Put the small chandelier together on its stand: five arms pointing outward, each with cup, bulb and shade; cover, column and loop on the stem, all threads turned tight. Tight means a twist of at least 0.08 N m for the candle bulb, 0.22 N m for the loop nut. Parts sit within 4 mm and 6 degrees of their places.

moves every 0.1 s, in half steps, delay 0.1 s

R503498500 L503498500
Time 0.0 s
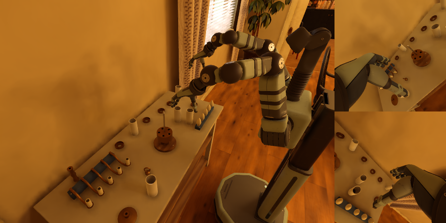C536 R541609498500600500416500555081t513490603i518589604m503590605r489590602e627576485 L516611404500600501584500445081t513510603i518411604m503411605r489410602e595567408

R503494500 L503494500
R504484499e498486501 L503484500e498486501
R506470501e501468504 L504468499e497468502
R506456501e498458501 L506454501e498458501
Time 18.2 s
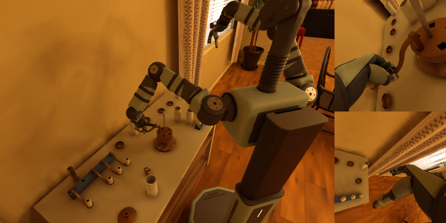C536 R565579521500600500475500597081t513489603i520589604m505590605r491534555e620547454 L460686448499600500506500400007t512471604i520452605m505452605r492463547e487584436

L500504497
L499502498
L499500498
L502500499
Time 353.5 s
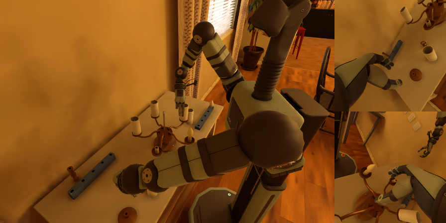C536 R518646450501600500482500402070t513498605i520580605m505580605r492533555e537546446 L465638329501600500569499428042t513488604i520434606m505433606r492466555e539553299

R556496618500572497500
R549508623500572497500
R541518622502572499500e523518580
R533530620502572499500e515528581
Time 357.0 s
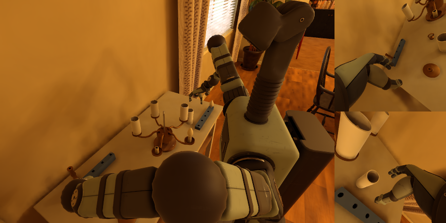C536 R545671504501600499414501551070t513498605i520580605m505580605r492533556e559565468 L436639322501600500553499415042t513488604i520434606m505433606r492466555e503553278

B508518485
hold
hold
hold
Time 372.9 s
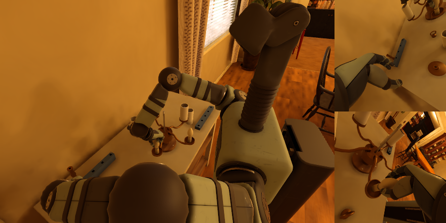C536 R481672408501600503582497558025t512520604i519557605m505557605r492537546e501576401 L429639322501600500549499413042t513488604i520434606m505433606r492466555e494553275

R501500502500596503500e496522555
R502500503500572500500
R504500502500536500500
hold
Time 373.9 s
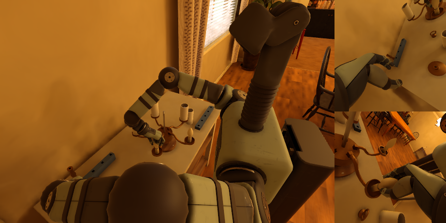C536 R481671407502600502600498499026t513519605i520558606m505558605r492537546e501581413 L429639322501600500549499413042t513488604i520434606m505433606r492466555e494552274

R504496502498454501500t500500499i500501500m500501500
R503496500498414501500i500501500m500501500
R503496500501392502500t500496500i500504500m500504500
R503498500501390502500t499494501i500506500m500507500r500499504
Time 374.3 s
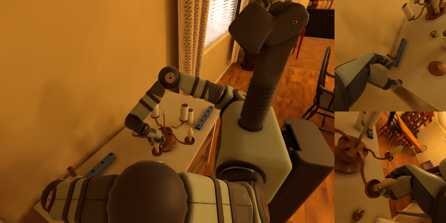C536 R481671408501600501595499531029t513518604i520559606m505560605r492537546e501577406 L429639322501600500549499413042t513488604i520434606m505433606r492466555e494552274

R504498502500388500500t499495501m500505500r500497505
R505498504497390500500t500498500r500498506e523462470
R504498502497388500500r500499505e518470501
R501498502500390500500t500501500r500500504
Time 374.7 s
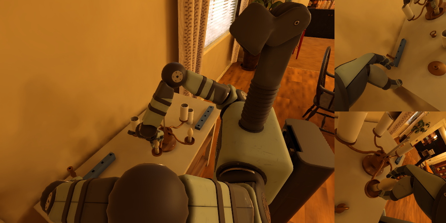C536 R481671408500600501542499591040t513513605i520565606m505565605r492534551e505568395 L429639321501600500549499413042t513488604i520434606m505433606r492466555e494553275

R501498502500390500500e520470510
R501498502500388500500
R503498500498388501500
R503498500498390501500
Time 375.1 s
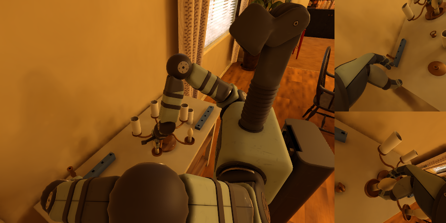C536 R481671408500600501462499593040t513513605i520565606m505565605r492534555e510562398 L429639322501600500549499413042t513488604i520434606m505433606r492466555e494553275

R501498502500404500500
R500500503500418500500e524490592
R501500502500424500500
R503498500500428500500
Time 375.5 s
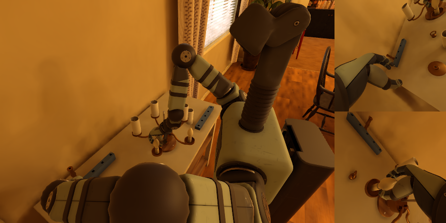C536 R481671408500600500411500545040t513514605i520565606m505565605r492534555e515558413 L429638322501600500549499413042t513488604i520434606m505433606r492466555e494553275

R503498500500430500500e551518629
R501500502500430500500e549516596
R501500502500424500500e539510563
R502498499498414501500e534514552
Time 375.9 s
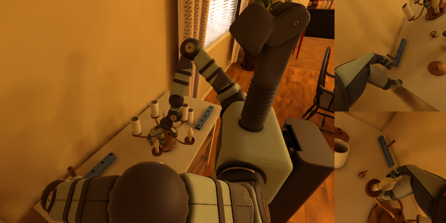C536 R481671408501600500400501496040t513514605i520565606m505565605r492534555e524560437 L429638322501600500549499413042t513488604i520434606m505433606r492466555e494553274

R500496497500404503500
R500498497500394503500
R502500499500390500500
R503500500500388500500
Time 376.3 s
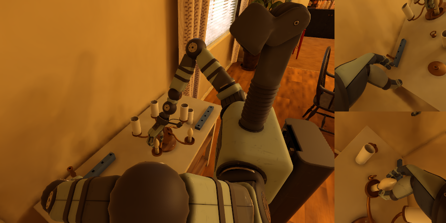C536 R481671408500600500425500434040t513514605i520565606m505565605r492534555e530563446 L429638322501600500549499413042t513488604i520434606m505433606r492466555e494553274

R502498499500388500500
R503498498500388500500
R505500496500388500500
R504502499500388500500
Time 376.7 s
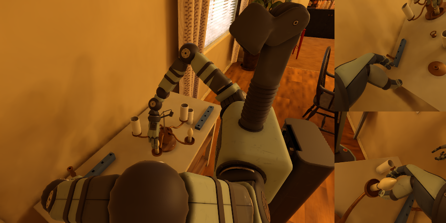C536 R481671408500600500498500400040t513514605i520565606m505565605r492534555e521566440 L429639322501600500549499413042t513488604i520434606m505433606r492466555e494553275

R504502499500392500500
R504500499500400500500
R504500499500418500500
R503500500500446500500
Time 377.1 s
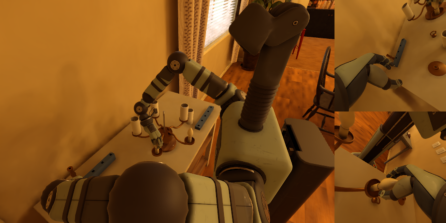C536 R481671408499600500569500428040t513514605i520565606m505565605r492534555e509570423 L429639322501600500549499413042t513488604i520434606m505433606r492466555e494553274

R503500500500472500500
hold
R504500502500498500500
hold
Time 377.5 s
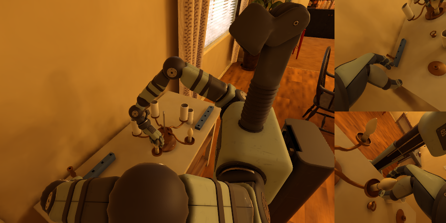C536 R481671408500600500586500449040t513514605i520565606m505565605r492534555e506571415 L429639322501600500549499413042t513488604i520434606m505433606r492466555e494553274

hold
hold
Rt500503500i500496500m500497500
R504498502t500505500i500494500m500494500
Rt500505500i500494500m500491500
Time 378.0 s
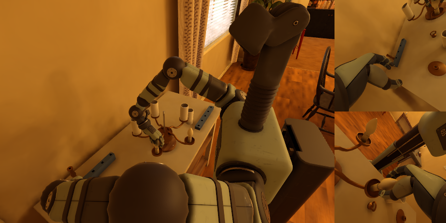C536 R481671408500600500586500449036t513515605i520563606m505564605r492534555e505571415 L429639322501600500549499413042t513488604i520434606m505433606r492466555e494553274

Rt500505500i500494500m500495500
Rt500502500i500495500m500495500
R503498500500508500500t500507498i500496499m500497499
R503500500500546500500t501515496i499494498m500494497r500500498
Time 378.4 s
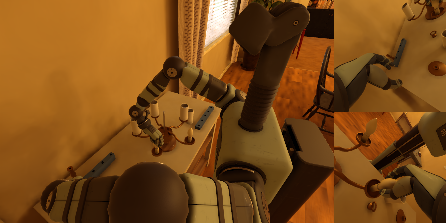C536 R481671408500600500586500449028t513518605i520557606m505558606r492534555e506571415 L429639322501600500549499413042t513488604i520434606m505433606r492466555e494553274

R503500500501588502500t502521494i499492497m500492496
R504498502501610502500t501517495i499493498m500494497r500500497
R506498501498612501500t501513497i499495499m500495499e562486596
R504498499498614501500t501513497i499494498m500494498r500500498
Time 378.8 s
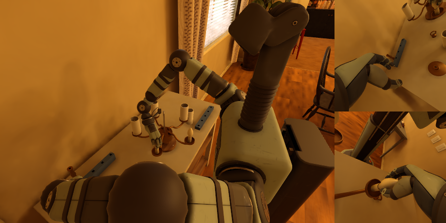C536 R481671408499600501538501408025t513520604i520557605m505558605r492534553e512569429 L429639322501600500549499413042t513488604i520434606m505433606r492466555e494553274

R502498499501614502500t502513497r500500498
R502498499501614502500t502512497r500500498
R500498500501612502500t502514496m499493497r500500498
R500498500501612502500t502516495i499492498m499492497r500500498
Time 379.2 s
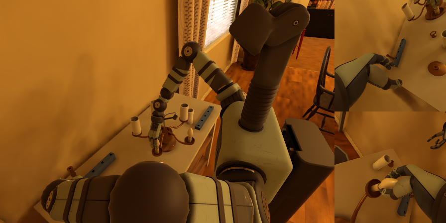C536 R481671408499600501457501410025t512520604i520557605m505558605r492534550e525565444 L429638322501600500549499413042t513488604i520434606m505433606r492466555e494553274

R500498500501612502500t503518495i498491498m500491497r500501498
R501498502501602502500
R500498500501590502500r500501499e471482452
R500500500501582502500t502517496r500501499
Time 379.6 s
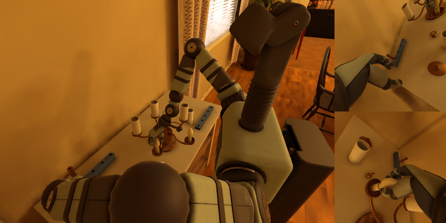C536 R481671408500600502406501465025t513520604i520557605m505558605r492535548e528561442 L429638322501600500549499413042t513488604i520434606m505433606r492466555e494553275

R500500500501574502500t501512497i499494498m499494498
R501498502501570502500
R503498500500570500500
R503498500498576501500e464506382
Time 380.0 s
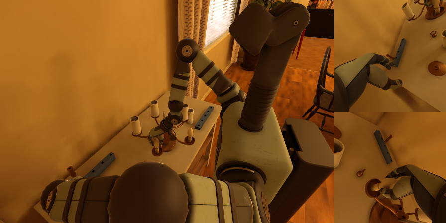C536 R481672408501600503402500518025t514520604i520557605m505558605r492536547e518556421 L429639322501600500549499413042t513488604i520434606m505433606r492466555e494553275

R500498503500582503500e469520418
R500498503500586503500t501514497i499493499m500493498e475524436
R500500503501598502500t501516496i499492499m500492498e478528447
R502500503501610502500t501514496i499493498m500493498e474536472
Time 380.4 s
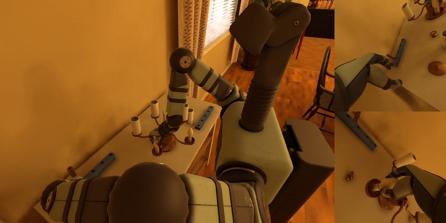C536 R481672408502600502436500577025t513520604i520557605m505558605r492536547e511560399 L429639322501600500549499413042t513488604i520434606m505433606r492466555e494553275

R502498503501614502500t501513497m500494498
R502498503501614502500t501515496i499493498m500493498
R504500502501614502500t502517495i499492498m500492497
R506500501500614500500t502518495i499491498
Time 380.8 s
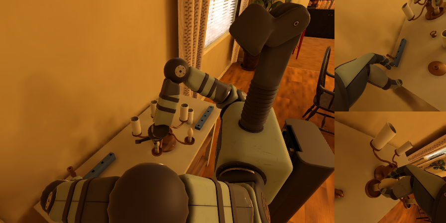C536 R481672408502600502504498600025t512520604i519557605m505558605r492536547e507566397 L429639322501600500549499413042t513488604i520434606m505433606r492466555e494553275

R505500504498614501500m500491497
R504498502500614503500
R504498502501614502500t502515496i499493498m500493497e482540533
R506500501500610500500t501513497m500493498
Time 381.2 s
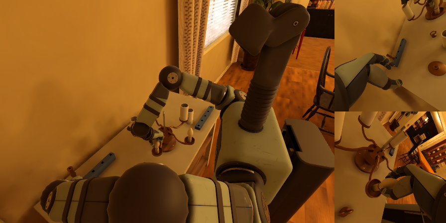C536 R481672408501600501578499563025t513520604i520557605m505558605r492536547e502575402 L429639322501600500549499413042t513488604i520434606m505433606r492466555e494553275

R506500501500600500500t501512497i499494498m500494498e495528556
R506498501500584500500
R504498502500548500500
hold
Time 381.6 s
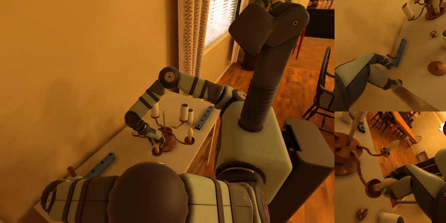C536 R481672408501600500600499501025t513520604i520557605m505558605r492536547e501581413 L429639322501600500549499413042t513488604i520434606m505433606r492466555e494553274

hold
hold
hold
R503496500t501509498i500496499m500496498
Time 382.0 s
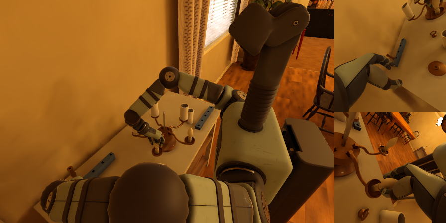C536 R481672408501600500600499499025t512520604i520557605m505558605r492536547e501582416 L429639322501600500549499413042t513488604i520434606m505433606r492466555e494553274

Rt500502500i500499500m500499500
R504494499t500499500i500501500m500501500
R504494499500492500500
R504496499498454501500t500499500i500501500m500501500
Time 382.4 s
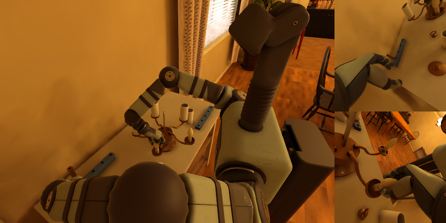C536 R481671408501600500600499499028t513518604i520559605m505559605r492536547e501581415 L429639322501600500549499413042t513488604i520434606m505433606r492466555e494553274

R503498500500414503500m500501500e502466419
R503498498501394502500t499497500i500503500m500503500
R504496499500390500500t500496500i500505500m500505500r500499503
R504498502500390500500r500498505
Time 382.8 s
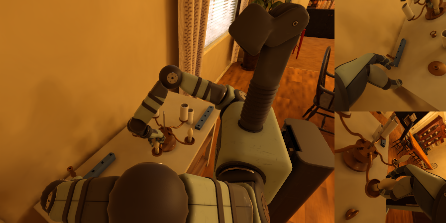C536 R481671407500600500582500558033t512516605i520561605m505562605r492536547e502575402 L429639321501600500549499413042t513488604i520434606m505433606r492466555e494553274

R504500505500390500500i500503500r500498505e520466470
R504500502498390501500m501501500r500499505e516472498
R501498502498390501500e517472512
R501498502498390501500
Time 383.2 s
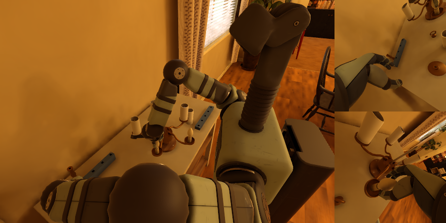C536 R481671408501600500504500600039t513514605i520565605m505565605r492533554e507565397 L429639322501600500549499413042t513488604i520434606m505433606r492466555e494553275

R502498499500390500500r500500501
R502498499501390502500
R502498499498392501500e515480561
R501498502498404501500
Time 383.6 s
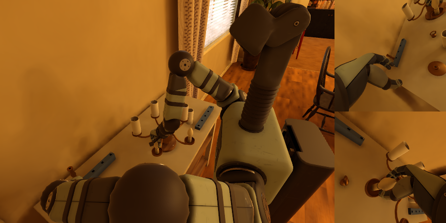C536 R481671407501600501438500578039t513514605i520565605m506565605r492533555e511560398 L429639321501600500549499413042t513488604i520434606m505433606r492466555e494553275

R501500504498416501500e524488592
R502500503498422501500
R503498500500426500500
R503498500500428500500e550516627
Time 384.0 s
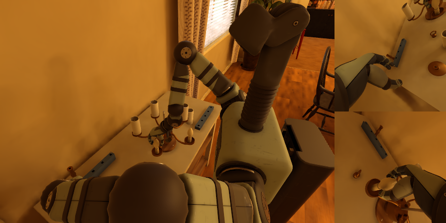C536 R481671408501600500404501528039t513514605i520565605m506565605r492533555e516558418 L429639322501600500549499413042t513488604i520434606m505433606r492466555e494553275

R503500500500428500500e548514594
R500498500500422503500e537508557
R499498498500414503500e529510543
R499496498500408503500
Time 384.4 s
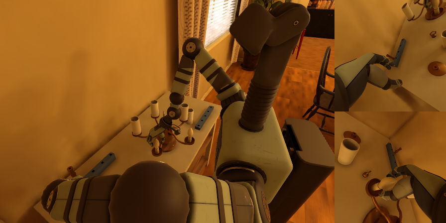C536 R481671408501600500403501474039t513514605i520565605m506565605r492533555e526560438 L429639322501600500549499413042t513488604i520434606m505433606r492466555e494553274

R502498499500398500500
R503500500500390500500
R503500500500388500500
R503500498500388500500
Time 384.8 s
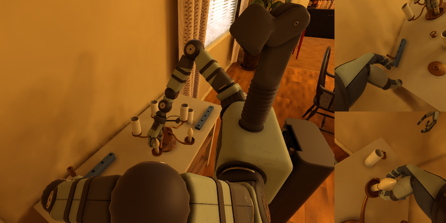C536 R481671408500600500448500415039t513514605i520565605m506565605r492533555e528563444 L429638322501600500549499413042t513488604i520434606m505433606r492466555e494553274

R503498498500390500500
R503500498500390500500
R504500499500388500500
R506502498500392500500
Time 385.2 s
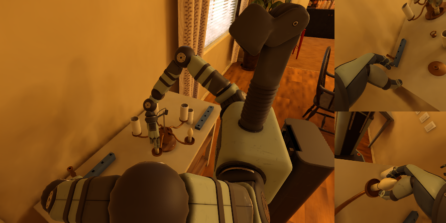C536 R481671408499600501526501403039t513514605i520565605m506565605r492533555e517567436 L429639322501600500549499413042t513488604i520434606m505433606r492466555e494553275

R504502499500402500500
R504502499499422498500
R503500500500450500500
R503500500500476500500
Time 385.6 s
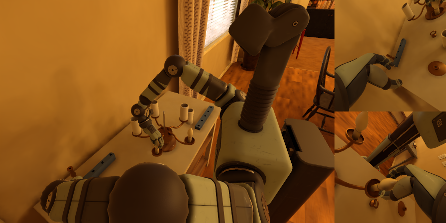C536 R481672408500600500580500439039t513514605i520565605m506565605r492533555e507571420 L429639322501600500549499413042t513488604i520434606m505433606r492466555e494553274

R504498502500492500500
hold
hold
hold
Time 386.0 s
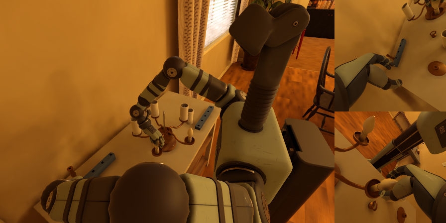C536 R481672408500600500583500445039t513514605i520565605m506565605r492533555e506571416 L429639322501600500549499413042t513488604i520434606m505433606r492466555e494553274

hold
Rt500503500i500497500m500497500
Rt500507500i500494500m500493500
Rt500505500i500491500m500495500
Rt500505500i500496500m500495500
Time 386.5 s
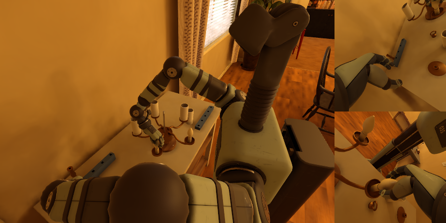C536 R481672408500600500583500445031t513517605i520561605m506561605r492533555e506571416 L429639322501600500549499413042t513488604i520434606m505433606r492466555e494553274

R503498500t500499500i500496500m500495500
R503498500500508500500t500507499i500498500m500497499
R503498500501546502500t501515497i499494499m499495498r500500498
R503500500501588502500t501516496
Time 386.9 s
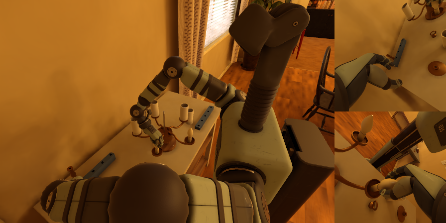C536 R481672408500600500580500440027t513518605i520557605m506558605r492533555e506571417 L429639322501600500549499413042t513488604i520434606m505433606r492466555e494553274

R504500502498608501500i499495498r500500497
R506498501498612501500t501516496i499492498m500492498
R504498499501614502500r500500498
R502498499501614502500t503516496i499491498m500490497r500500498
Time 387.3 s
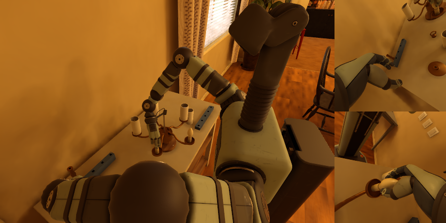C536 R481672408499600501514501401025t512520604i520557605m505558605r492534552e516568434 L429638322501600500549499413042t513488604i520434606m505433606r492466555e494553274

R502498499501614502500t503518495i499490497r500500498
R502498499500612500500t503520494i498490497m500489496r500500498
R501498502501614502500r500500498
R501498502501612502500r500501498
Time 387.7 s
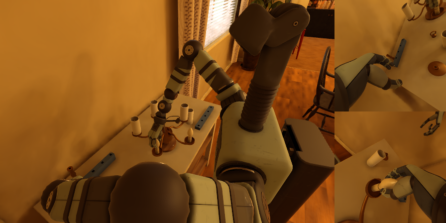C536 R481672408500600501435501424025t512520604i520557605m505558605r492534550e526563443 L429638322501600500549499413042t513488604i520434606m505433606r492466555e494553274

R501498502501600502500
R500500500501586502500e473488458
R500500500501578502500e467494452
R501500502501574502500r500501499e455490419
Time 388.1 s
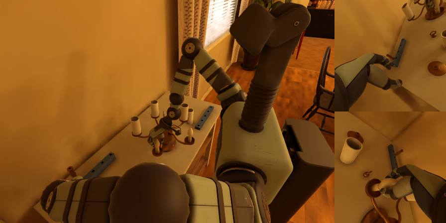C536 R481672408500600502401501483025t513520604i520557605m505558605r492534548e525559436 L429639322501600500549499413042t513488604i520434606m505433606r492466555e494553275

R501500502500570500500
R501498502500568500500
R501498502501568502500
R502498503501566502500
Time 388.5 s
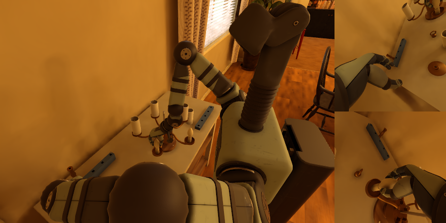C536 R481672408501600502406501533025t513520604i520557605m506558605r492535547e516557415 L429639322501600500549499413042t513488604i520434606m505433606r492466555e494553275

R502498503501564502500e484512425
R502500503500562503500e484518465
R501500502500562503500
R501500502500562500500e483522498
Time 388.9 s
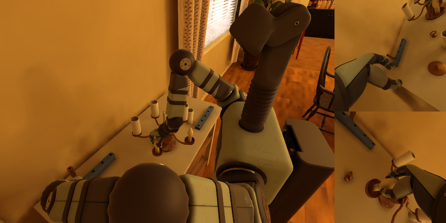C536 R481672408501600502430499571025t513520604i520557605m506558605r492535547e512559399 L429639322501600500549499413042t513488604i520434606m505433606r492466555e494553275

R502498503500562500500e482526509
R502498503498562501500
R504498502500562500500
R503500500500562500500
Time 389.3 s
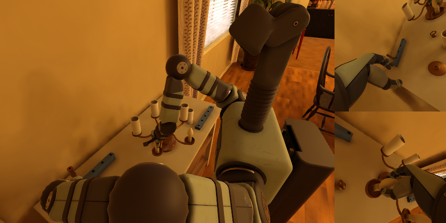C536 R481672408502600501469499595025t513520604i520557605m506558605r492535547e509563398 L429639322501600500549499413042t513488604i520434606m505433606r492466555e494553275

R503500500501562502500
R504500502501562502500
R504500502500560500500
R504498502500560500500
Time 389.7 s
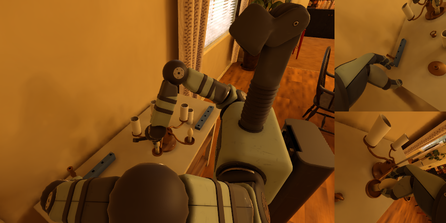C536 R481672408502600502514498599025t510520604i520556605m506558605r492535547e506568397 L429639322501600500549499413042t513488604i520434606m505433606r492466555e494553275

R504498502500550500500
R503498500500482500500t507520495r499501500
hold
R506498501
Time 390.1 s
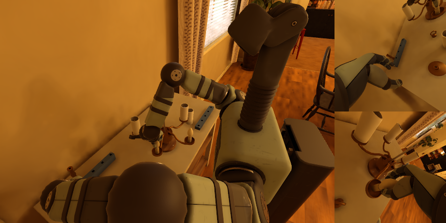C536 R481672408502600502524498597025t512520604i520556605m506558605r491536547e504570397 L429639322501600500549499413042t513488604i520434606m505433606r492466555e494553274

hold
hold
hold
R504498502500506500500
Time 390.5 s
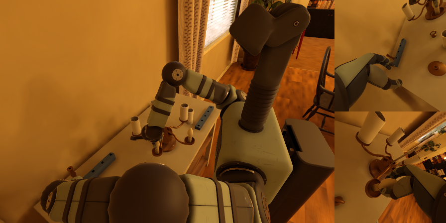C536 R481672408502600501523498597025t513520605i520556605m506557605r491536547e505569397 L429639322501600500549499413042t513488604i520434606m505433606r492466555e494553275

R504498502500526500500
R504498502500548500500
R504500502501558502500
R503500500500500500500t508521494i499491498
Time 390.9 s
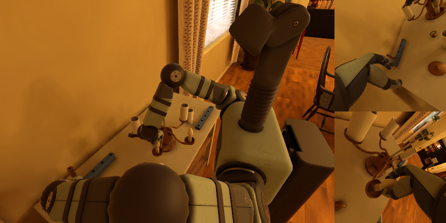C536 R481672408502600501544498590024t509520604i520555605m506558605r491536547e504571398 L429639322501600500549499413042t513488604i520434606m505433606r492466555e494553275

hold
hold
hold
hold
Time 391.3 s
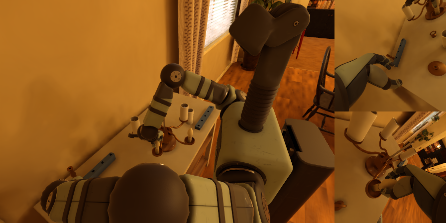C536 R481672408502600501539498592024t511520605i520555605m506558605r491536547e504571398 L429638321501600500549499413042t513488604i520434606m505433606r492466555e494553274

Rt507520494 L502500503
R503496500t504510498i499496499m499495498 L512506509500502500500t500504500i500496500m500497500
Rt499500500i500501500m500500501 L522512519500506500500t500507500i500493500m500493500
R504496502t500499500m500501500 L536524531500510500500t500510500i500490500m500490500
